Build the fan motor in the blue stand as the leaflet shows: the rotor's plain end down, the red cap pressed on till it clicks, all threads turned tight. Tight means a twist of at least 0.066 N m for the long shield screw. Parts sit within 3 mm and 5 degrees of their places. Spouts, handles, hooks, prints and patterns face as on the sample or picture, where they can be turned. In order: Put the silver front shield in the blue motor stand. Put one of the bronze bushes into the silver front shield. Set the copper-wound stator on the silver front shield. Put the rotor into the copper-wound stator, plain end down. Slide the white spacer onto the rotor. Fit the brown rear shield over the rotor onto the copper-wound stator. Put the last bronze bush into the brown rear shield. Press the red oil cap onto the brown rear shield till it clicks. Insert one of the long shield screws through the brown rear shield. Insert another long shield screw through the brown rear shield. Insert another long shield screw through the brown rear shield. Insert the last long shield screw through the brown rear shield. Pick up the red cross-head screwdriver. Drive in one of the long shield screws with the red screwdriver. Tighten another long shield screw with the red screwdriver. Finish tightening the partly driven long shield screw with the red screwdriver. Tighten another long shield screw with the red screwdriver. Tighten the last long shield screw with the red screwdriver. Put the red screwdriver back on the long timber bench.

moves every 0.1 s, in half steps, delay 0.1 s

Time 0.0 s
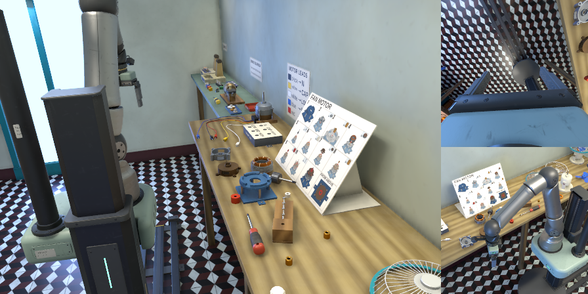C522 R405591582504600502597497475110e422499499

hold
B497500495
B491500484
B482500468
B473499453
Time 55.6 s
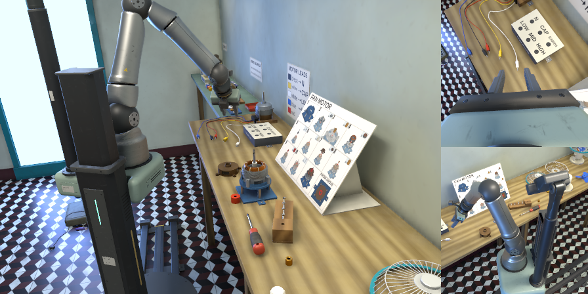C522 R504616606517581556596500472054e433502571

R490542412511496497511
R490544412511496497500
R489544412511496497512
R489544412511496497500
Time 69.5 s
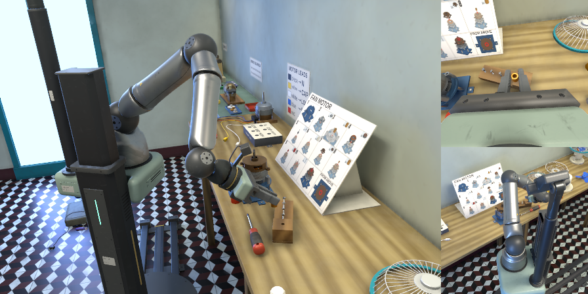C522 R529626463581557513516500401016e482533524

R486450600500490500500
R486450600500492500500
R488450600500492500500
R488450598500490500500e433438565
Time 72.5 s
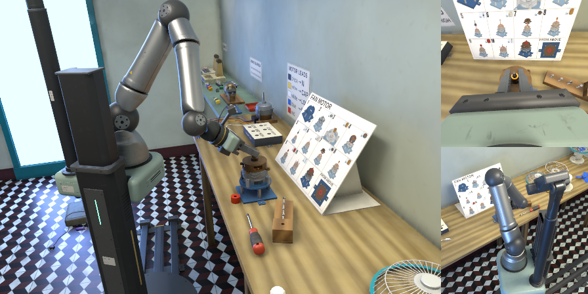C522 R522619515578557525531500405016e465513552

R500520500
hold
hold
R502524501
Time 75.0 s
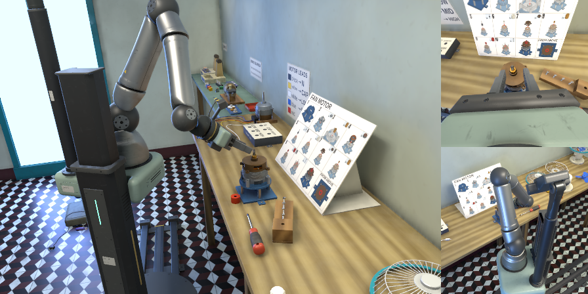C522 R512614509575558532540500408038e459509545

R462596473500482500500e615590436
R458594472500482500504e600596428
R463586476500484500500e575588429
R470576480502486501500e555578436
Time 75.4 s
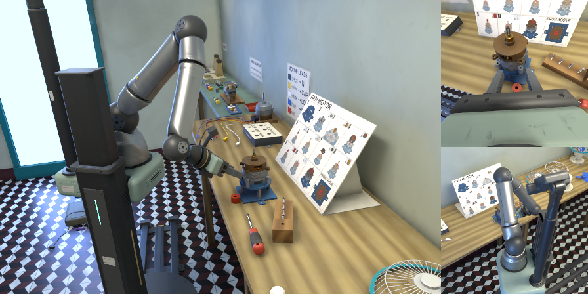C522 R504635503570558542551500414047e481529531

R482556489
R493538496500498500500
R500522500
R502510501
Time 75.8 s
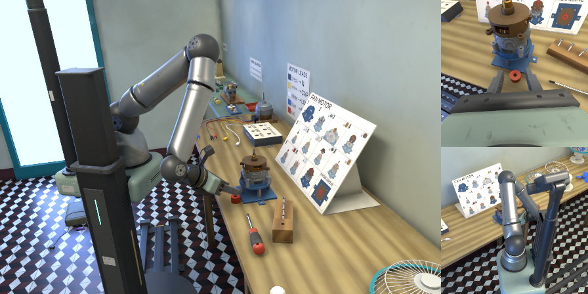C522 R501644502569557545554500416047e486538524

hold
R500500500
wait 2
R505512503
R511524507
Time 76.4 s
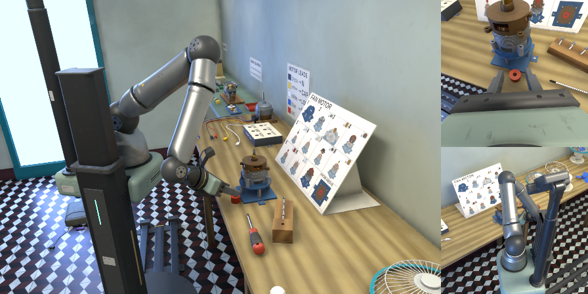C522 R501644502569557544554500416047e487539524

R512530508
R511528507
R507522506
R505516505
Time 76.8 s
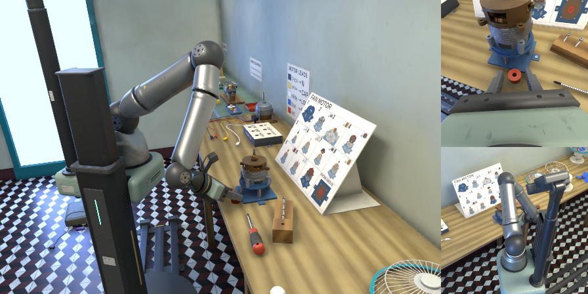C522 R504650504569557545554500416047e489544523

R504508501
hold
hold
R499500502500500500473
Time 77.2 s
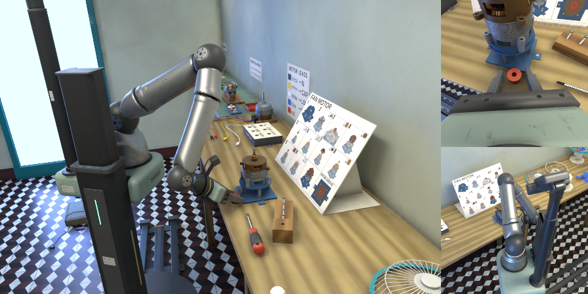C522 R505652504569557544554500416047e490544523

hold
R500500500
hold
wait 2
R500482500
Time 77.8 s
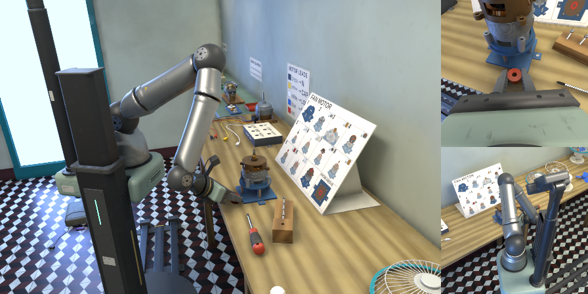C522 R505652504569557544554500416029e490544523

R500458500
R502432501e468440533
R503416503e456426542
R505406503500500500500e442418545
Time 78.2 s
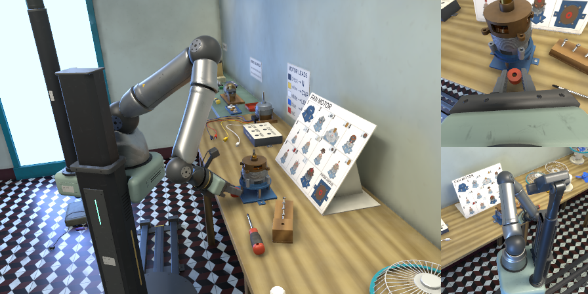C522 R505641504569558544554500416029e483532529

R503402503500502500500e432416544
R503400503e425420542
R505402503500502500500
R511410507500504500500
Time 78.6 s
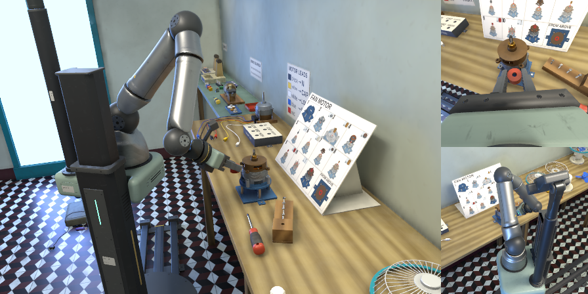C522 R505619505569558543553500415029e466514539

R519424513501508498500
R539452523501516498500
R555478534500524500500
R557500536500526500500
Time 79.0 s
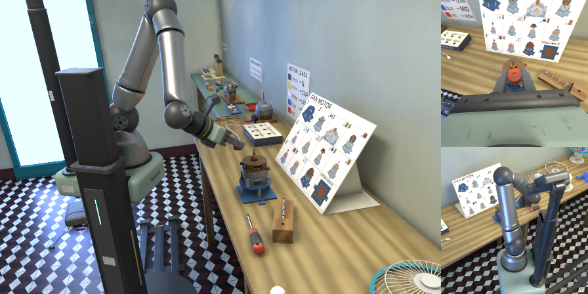C522 R512606509573557537545500411029e451505547

R547512531500522500500
R534520521500516500500
R517520513
R507516506500504500500
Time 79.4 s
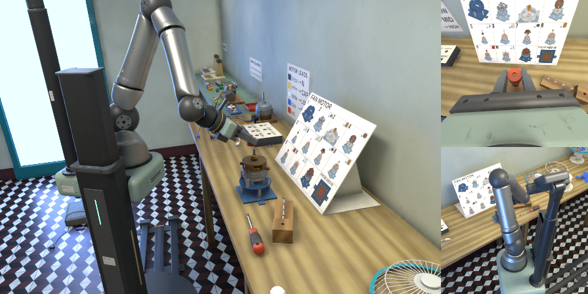C522 R521608515578557526532500405029e452506553

R504510501
R502504501
R502502501
hold
